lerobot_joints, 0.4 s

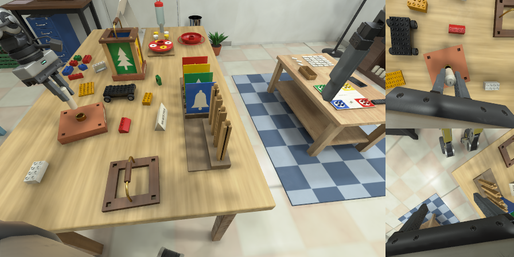R joints 126 46 -98 111 -60 98 -115, 366 -171 1111, 0 0 -100, 0 100 0, 110. L joints 92 74 -98 61 -72 86 -92, 438 536 919, 5 -25 -97, -98 -20 0, 21. Torso joints 386. Base. Head 16 48. Camera 116 22 1258, 64 18 -74, 28 -96 0
{"right_j1.pos": 126.1, "right_j2.pos": 45.7, "right_j3.pos": -97.9, "right_j4.pos": 110.5, "right_j5.pos": -60.1, "right_j6.pos": 98.2, "right_j7.pos": -114.7, "right_grip.pos": 100, "left_j1.pos": 92.3, "left_j2.pos": 73.8, "left_j3.pos": -97.6, "left_j4.pos": 60.7, "left_j5.pos": -72.2, "left_j6.pos": 86.2, "left_j7.pos": -92.4, "left_grip.pos": 19, "t1.pos": 386.5, "forward.pos": 0.0, "left.pos": 0.0, "turn_left.pos": 0.0, "pan.pos": 16.0, "tilt.pos": 48.0}

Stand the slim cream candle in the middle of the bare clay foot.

{"right_j1.pos": 126.1, "right_j2.pos": 45.7, "right_j3.pos": -97.9, "right_j4.pos": 110.5, "right_j5.pos": -60.1, "right_j6.pos": 98.2, "right_j7.pos": -114.7, "right_grip.pos": 100, "left_j1.pos": 90.2, "left_j2.pos": 73.4, "left_j3.pos": -97.8, "left_j4.pos": 60.1, "left_j5.pos": -71.5, "left_j6.pos": 84.0, "left_j7.pos": -93.0, "left_grip.pos": 15, "t1.pos": 386.5, "forward.pos": -0.1, "left.pos": 0.0, "turn_left.pos": 0.0, "pan.pos": 16.0, "tilt.pos": 48.0}
